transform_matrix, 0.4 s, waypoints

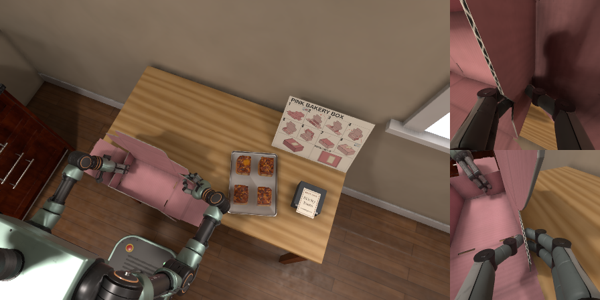R 521 -157 860, 29 80 -53, 94 -34 0, 0, tips 0 -10 145, 12 6 146, -12 8 147. L 470 135 840, 33 -38 -86, 13 92 -36, 0, tips 0 8 144, 12 -8 147, -12 -7 146. Base. Camera 213 -458 2208, 35 14 -93, 38 -93 1
right matrix: 0.179 0.941 0.287 0.521 0.501 -0.338 0.796 -0.157 0.847 0.001 -0.532 0.860; gripper: 0.000; thumb: 0.000 -0.010 0.145; index: 0.012 0.006 0.146; middle: -0.012 0.008 0.147
left matrix: -0.934 0.128 0.334 0.470 -0.010 0.924 -0.382 0.135 -0.358 -0.360 -0.862 0.840; gripper: 0.000; thumb: 0.000 0.008 0.144; index: 0.012 -0.008 0.147; middle: -0.012 -0.007 0.146
base: 0.000 0.000 0.000

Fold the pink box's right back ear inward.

right matrix: 0.301 0.826 0.477 0.505 0.442 -0.564 0.698 -0.150 0.845 0.001 -0.535 0.859; thumb: 0.000 0.010 0.134; index: 0.012 -0.010 0.138; middle: -0.012 -0.010 0.138
left matrix: -0.936 0.126 0.328 0.471 -0.009 0.924 -0.383 0.136 -0.351 -0.361 -0.864 0.836; thumb: 0.000 0.001 0.142; index: 0.012 0.005 0.140; middle: -0.012 0.009 0.138
